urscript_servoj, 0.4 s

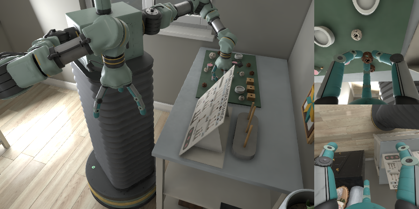R joints 105 37 -77 111 -119 133 119, 423 -156 371, 0 0 -100, 0 100 0, 142, tips 0 -82 147, 71 41 147, -71 41 147. L joints 75 103 -105 109 -117 72 -39, 231 578 71, 0 0 -100, 90 -44 0, 26, tips 0 23 146, 17 -9 146, -18 -10 146. Torso joints 394. Base. Camera 965 -391 857, -63 44 -65, 58 82 0
servoj([1.8365, 0.6428, -1.3526, 1.9347, -2.0849, 2.3251, 2.0746]) # right
rq_move(0) # right
set_thumb([0.000, -0.082, 0.147]) # right
set_index([0.071, 0.041, 0.147]) # right
set_middle([-0.071, 0.041, 0.147]) # right
servoj([1.3140, 1.8027, -1.8286, 1.9094, -2.0426, 1.2593, -0.6782]) # left
rq_move(209) # left
set_thumb([0.000, 0.023, 0.146]) # left
set_index([0.017, -0.009, 0.146]) # left
set_middle([-0.018, -0.010, 0.146]) # left
set_torso([0.394])
set_base([0.000, 0.000, 0.0000])

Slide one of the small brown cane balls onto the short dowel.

servoj([1.3404, 1.6401, -1.5788, 1.7656, -2.0730, 1.5905, -0.8015]) # left
rq_move(235) # left
set_thumb([0.000, 0.013, 0.142]) # left
set_index([0.005, -0.002, 0.140]) # left
set_middle([-0.006, -0.003, 0.140]) # left
